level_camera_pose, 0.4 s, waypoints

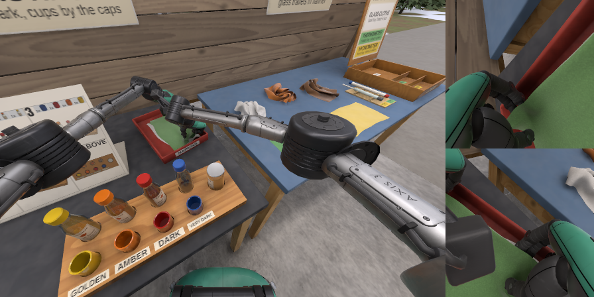R -144 409 471, -34 93 13, 54 8 84, 24, tips 15 27 124, 24 66 126, 6 66 125, -10 41 62, -22 40 56. L -266 406 619, -40 87 27, -65 -7 -76, 24, tips 15 -27 124, 24 -66 126, 6 -65 125, -10 -40 64, -21 -39 58. Base. Head 0 38. Camera 449, 0 73 68, 100 0 0
R464602368466593513554508584024t500500500i500500500m500500500r500500500l500500500 L434602405460587527435493424024t500500500i500500500m500500500r500500500l500500500 B500500500 E500500

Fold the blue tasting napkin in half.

R464595368465593513554509584033t500496500i500504499m500506500r500500502l500500502 L433594404459587526435493424032t500504500i500496500m499495499r500500502l500500502
